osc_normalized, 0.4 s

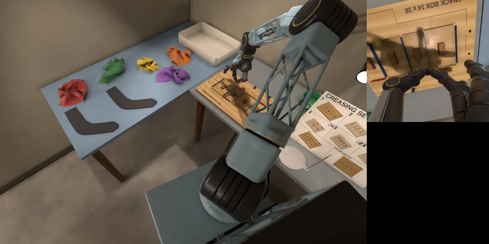R 647 -513 117, 5 0 -100, 100 3 5, 9, tips 0 -18 176, 30 95 176, 0 14 178, -30 95 177. Base. Head -25 56. Camera 4 173 922, 50 -23 -83, -42 -91 0

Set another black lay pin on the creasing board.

[0.583, 0.123, -0.021, 0.002, -0.005, 0.190, 1.00, 0.000, 0.000, 0.000, 0.000, 0.000, 0.000, 0.000, 0.000, 0.000, 0.000, 0.000, 0.000, 0.000, 0.000, 0.000, 0.000, 0.000]
